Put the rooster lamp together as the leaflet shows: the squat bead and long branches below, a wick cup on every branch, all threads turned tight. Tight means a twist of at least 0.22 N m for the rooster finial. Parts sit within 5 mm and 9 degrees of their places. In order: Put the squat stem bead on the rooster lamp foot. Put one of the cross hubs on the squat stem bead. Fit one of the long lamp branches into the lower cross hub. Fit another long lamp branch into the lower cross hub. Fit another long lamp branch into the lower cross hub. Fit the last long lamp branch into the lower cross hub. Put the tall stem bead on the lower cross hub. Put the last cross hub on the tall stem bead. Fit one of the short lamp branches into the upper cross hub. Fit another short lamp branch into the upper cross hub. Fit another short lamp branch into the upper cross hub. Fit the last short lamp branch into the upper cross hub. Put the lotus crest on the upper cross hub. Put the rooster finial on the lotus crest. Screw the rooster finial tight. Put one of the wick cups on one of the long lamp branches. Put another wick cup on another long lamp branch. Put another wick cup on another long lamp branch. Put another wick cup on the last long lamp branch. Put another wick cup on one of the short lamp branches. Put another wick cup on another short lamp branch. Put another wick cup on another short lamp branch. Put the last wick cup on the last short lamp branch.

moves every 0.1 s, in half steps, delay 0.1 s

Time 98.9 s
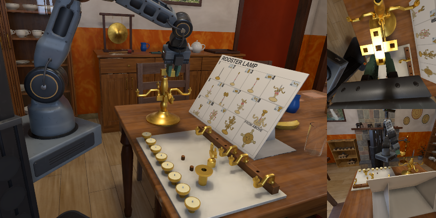C520 R510545480490592537597500525021e437475440

R488438581
R488444581
R489462575
R492482564
R494500540
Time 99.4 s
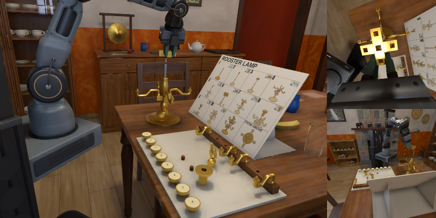C520 R507531502490592537597500525021e437475446

R496512516
R500510502
hold
hold
hold
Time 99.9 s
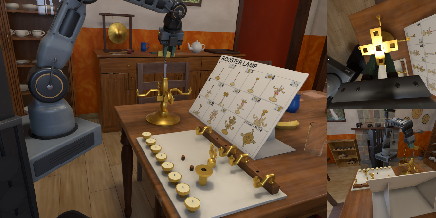C520 R506533508490592538597500525021e438476448

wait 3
R500502500
R500506502
R498512502
R498516500
R500518498
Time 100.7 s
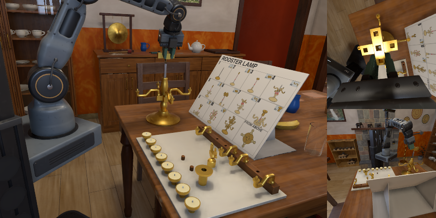C520 R506536508490592538597500525021e438476448

R500518498
R500516500
R500514500
R500512500
R500510498
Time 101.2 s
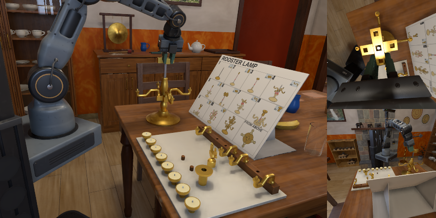C520 R506541508490592538597500525021e439477449

R500508498
R500508500
hold
hold
hold
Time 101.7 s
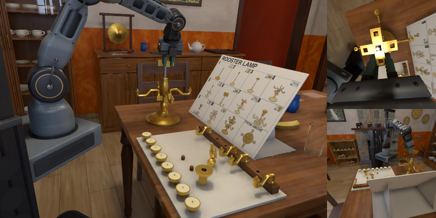C520 R506543508490592538597500525021e439477449

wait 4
R500508500
R500520500502502500500
R500536500
R500546500502500500500
R500544500
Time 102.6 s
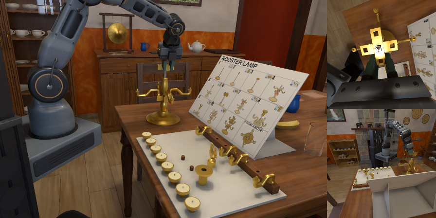C520 R506549508491592538597500524021e440478449

R500536500
R500522500
R500512500
R500504500
hold
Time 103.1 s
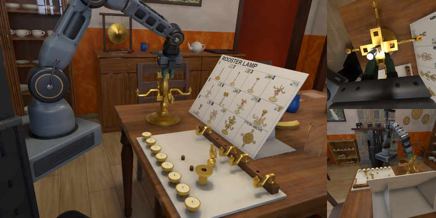C520 R506557508490592538597500524021e442479451

hold
R500500500500500500514
hold
hold
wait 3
R500494496
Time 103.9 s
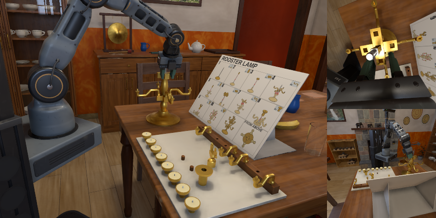C520 R506557508490592538597500524035e442479451

R501480492
R506468484500504500500
R510464477498514500500
R521474470498522500495
R532496461498530500500
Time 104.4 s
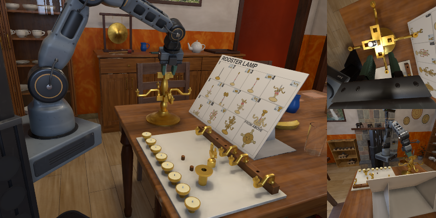C520 R507551504492592538598500520035e440477448

R538516457498536500500
R538532459496536500500
R536540461496536500500
R534544463498536500500
R532544463498536500500
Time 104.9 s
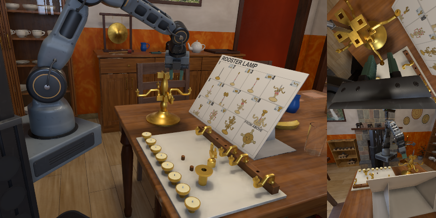C520 R518557493506593536599500484030e443478445

R534544463496536502500
R534542463496536502500
R534542461498536500500
R536540461498536500500
R536538459496536502500
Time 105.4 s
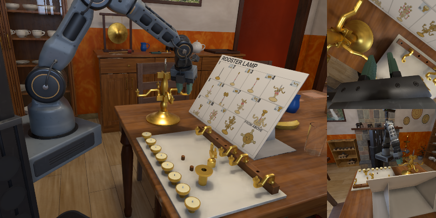C520 R526568483515594531589500455030e448480445

R536538461496536502500
R536538461498536502500
R536538461498536502500
R536538461498536502500
R536540463498534500500
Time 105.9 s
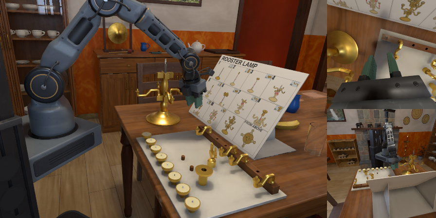C520 R536579472522595521568501427030e456486444

R535542465498534500500
R531542469498534502500
R522542476500530502500
R515534485500522500500
R507524493498514500500
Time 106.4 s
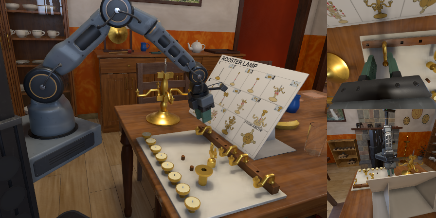C520 R545590464526596512542500409030e464493444

R502512498498508500500
R502504500500504500500
hold
R500500500
hold
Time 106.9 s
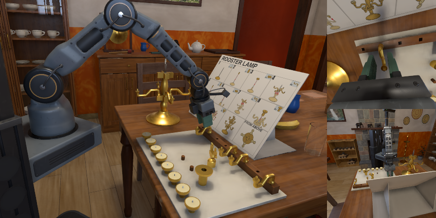C520 R546594463527596510535500406030e466495444

hold
R500510500
R500522500
R502532500
R504536500
R504528500
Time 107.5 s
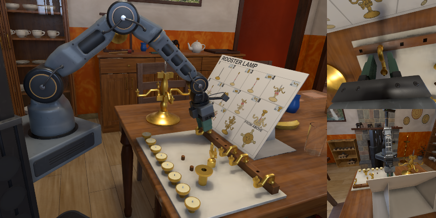C520 R546600463527596510535500406030e469498445

R500518500500500502470
R500508502
hold
R500502500
hold
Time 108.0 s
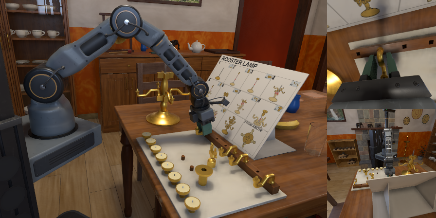C520 R546602463526596510535500406022e470500445

hold
hold
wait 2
R500484500
R498468500
R492450501
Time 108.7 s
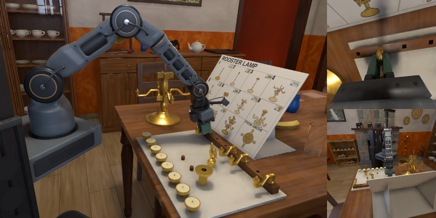C520 R546602463526596510535500406012e470499445

R482440504
R463428510500502500500
R446420517
R435420524500504502500
R433422530
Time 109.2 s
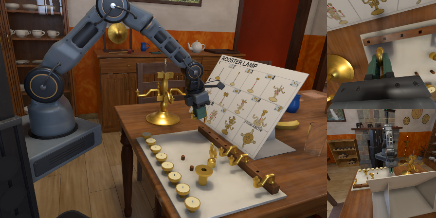C520 R539584465527596510534500406012e458488444

R432426536500504502500
R432430540
R433432544500504502500
R435434548
R435436554500504502500
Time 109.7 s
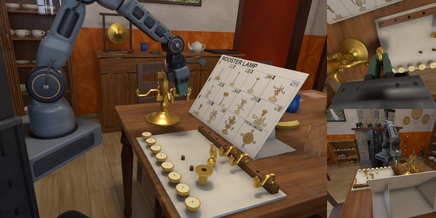C520 R520564475526596508530500405012e438476443

R436440560
R439444566500504502500
R441448571
R444456577500502502500
R448462581500504502500
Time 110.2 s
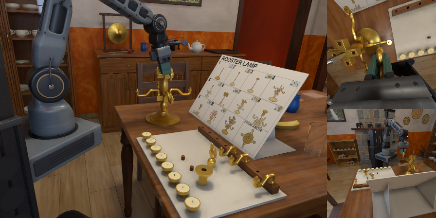C520 R503549491526596507527500404012e425471443

R458474580
R467486571500502500500
R479500552
R489506531
R497506514
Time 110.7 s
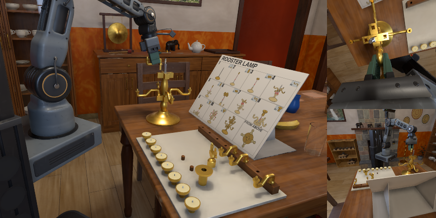C520 R493543510525597505525499403012e424472448

hold
hold
R500498500
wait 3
R500502500500502502500
R500504500
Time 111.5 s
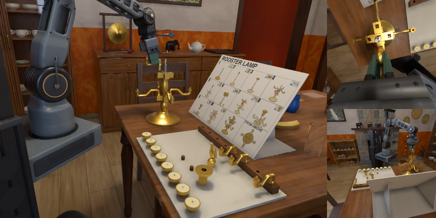C520 R492544512525597506525499403012e425473449

R500508500
R500508498
R500510500
R500510500
R500512500
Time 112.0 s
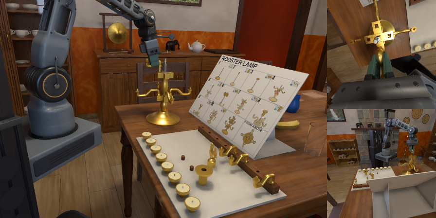C520 R492546512525597505524499403012e425473450

R500512500
R500518500
R500518500
R500516500
R500514500
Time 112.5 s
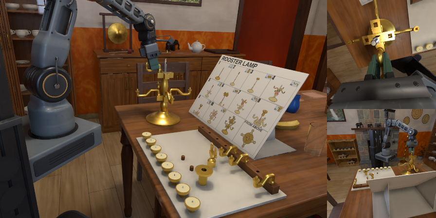C520 R492551512524597505524499403012e426473451

R500508500
hold
hold
R500502500500500500514
hold
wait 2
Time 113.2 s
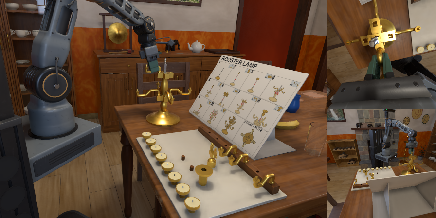C520 R492552512525597506524499403012e427473451

R502500500
hold
R498492500
R494478499
R492464495
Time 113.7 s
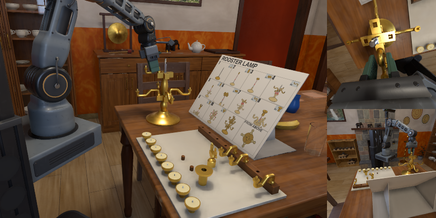C520 R492551512525597505524499403026e426473451

R493452489
R503458470500498502504
R521476446
R539500427500498502500
R546520418
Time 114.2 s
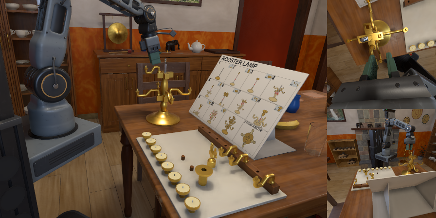C520 R494542503524597506525500403027e423471445

R550534416500498502500
R550542420498496502500
R552548423
R551550425498498502500
R551554427
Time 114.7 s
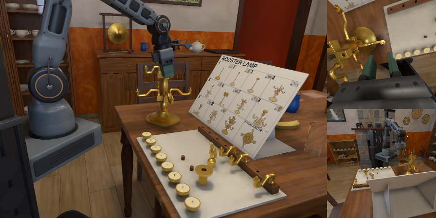C520 R508552481522597506528500404030e427472442

R553554429500498502500
R555552429500496502500
R557552429
R559552429498498500500
R561550432498498502500
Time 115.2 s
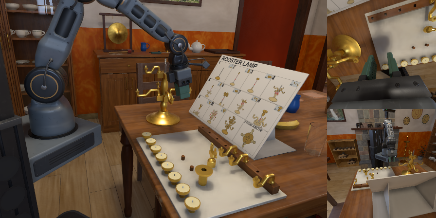C520 R523567461519598507530501405030e440476440

R561548432498498502500
R563548432498498500500
R565546432498498500500
R565544432500498502500
R567544432500498502500
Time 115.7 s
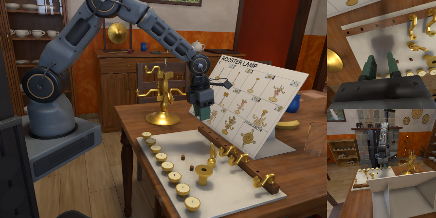C520 R542581440517598506532501405030e461489434

R567542434498496500500
R564540440498496500500
R557536447
R546528460
R529520475498500500500
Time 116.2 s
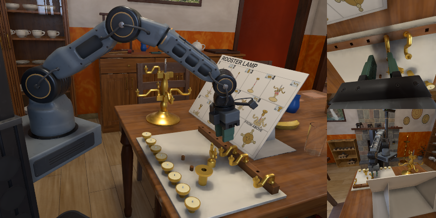C520 R558591425516599506535500406030e474504427

R515512489
R506504497500500500500
hold
R500500500
hold
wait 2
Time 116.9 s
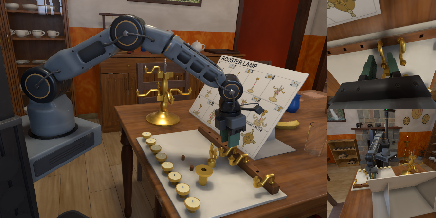C520 R560593423515599506535500406030e476507427

R500510502
R502522502
R504532502500498500500
R504536500
R502528500
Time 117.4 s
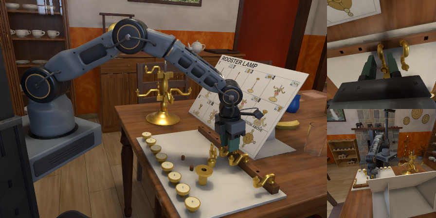C520 R560598423515599506536500407030e478509427

R500516500500500500470
R500506500
R500504500
hold
hold
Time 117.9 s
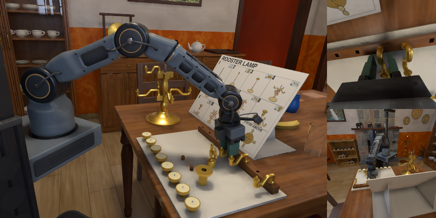C520 R560602423515599506536500407022e479512427

hold
hold
hold
hold
R500486500
R500468502500502500500
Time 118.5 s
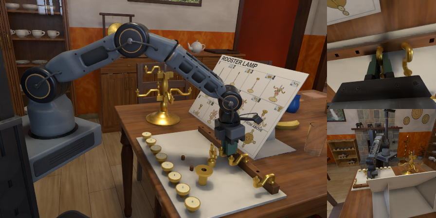C520 R560602423515599506536500407011e479512427

R499450510500506500500
R500442522500512500500
R497438548500522500500
R493436570500530500500
R492438584500534498500
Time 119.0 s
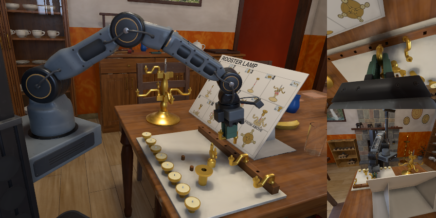C520 R560586433516599503520500402011e474503432

R492440586500536498500
R488444585500536500500
R486446587500534498500
R484448587500534498500
R480448586500536498500
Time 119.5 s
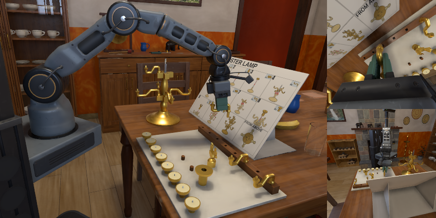C520 R557572455518598497490499401011e469498441

R475450588500536498500
R471452588500536500500
R468454585502536500500
R464454585502534500500
R460456587500534500500
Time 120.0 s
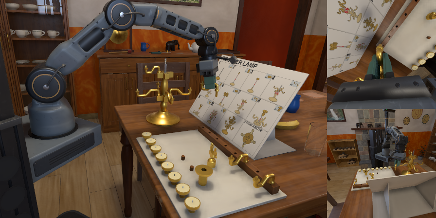C520 R548557481517598491454500411011e463494454

R456460584500536502500
R450464582502536502500
R444464581504536502500
R438466578502536502500
R436470576502534502500
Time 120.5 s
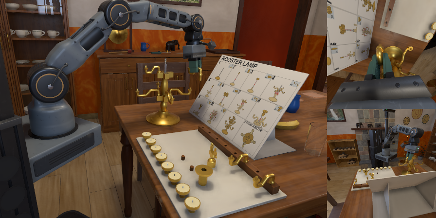C520 R534547504511598487426499432011e457495464

R431474572504534502500
R425478567504536502500
R419482565502536502500
R418486560502534502500
R421494549502532502500
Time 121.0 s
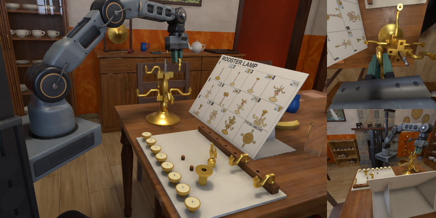C520 R513541522506599486408499460011e449492471

R430500535502526500500
R452506523502518500500
R473508513500512500500
R489506505500506502500
hold
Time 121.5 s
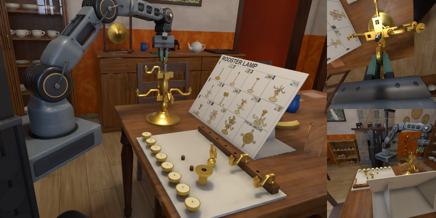C520 R501543528503599485403500475011e444490472

hold
R500498500
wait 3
R500502498
R498506498500498498500
R498508500
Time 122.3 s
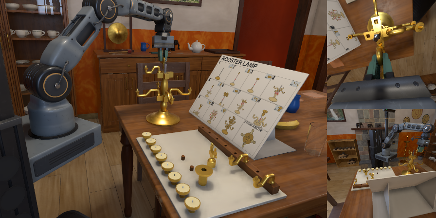C520 R501543528503599486403499475011e444490472

R500508500
R502508500
R500510500
R498512500
R500512500
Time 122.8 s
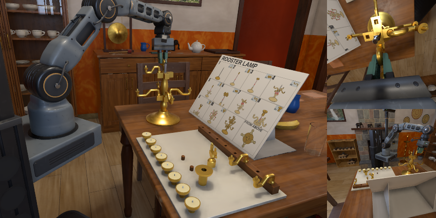C520 R501546528504599486403500475011e444490472

R500514500
R500518500
R500516500
R500514500
hold
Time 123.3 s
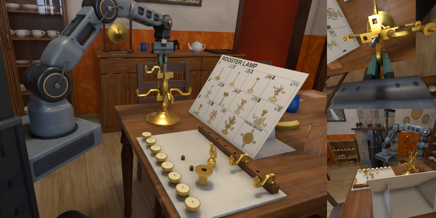C520 R501550528504599486403500475011e444490472

hold
hold
hold
R500500500500500500514
hold
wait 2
